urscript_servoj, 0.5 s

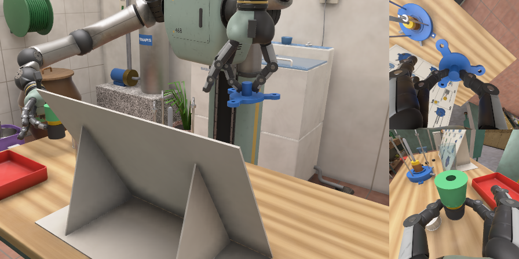R joints 59 35 -66 77 -44 31 132, 622 4 85, 6 94 -34, 100 -6 0, 38, tips 0 -29 145, 23 77 145, 0 27 146, -23 89 140. L joints 0 132 -3 112 -69 38 70, 397 492 259, -1 0 -100, -68 73 1, 15, tips 0 17 144, 23 -77 145, 0 -15 146, -23 -81 144. Torso joints 647. Camera 969 977 438, -62 -70 -35, -75 66 2
servoj([1.0277, 0.6094, -1.1555, 1.3354, -0.7755, 0.5350, 2.3006]) # right
rq_move(177) # right
set_thumb([0.000, -0.029, 0.145]) # right
set_index([0.023, 0.077, 0.145]) # right
set_middle([0.000, 0.027, 0.146]) # right
set_ring([-0.023, 0.089, 0.140]) # right
servoj([-0.0010, 2.3123, -0.0532, 1.9464, -1.2102, 0.6628, 1.2238]) # left
rq_move(224) # left
set_thumb([0.000, 0.017, 0.144]) # left
set_index([0.023, -0.077, 0.145]) # left
set_middle([0.000, -0.015, 0.146]) # left
set_ring([-0.023, -0.081, 0.144]) # left
set_torso([0.647])

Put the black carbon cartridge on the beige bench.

servoj([1.0642, 0.5757, -1.2570, 1.1093, -0.7744, 0.6934, 2.1796]) # right
rq_move(208) # right
set_thumb([0.000, -0.013, 0.140]) # right
set_middle([0.000, 0.001, 0.137]) # right
servoj([0.0005, 2.3128, -0.0535, 1.9469, -1.2112, 0.6638, 1.2234]) # left
rq_move(254) # left
set_thumb([0.000, -0.002, 0.135]) # left
set_index([0.023, -0.078, 0.145]) # left
set_middle([0.000, 0.014, 0.131]) # left
set_ring([-0.023, -0.080, 0.145]) # left
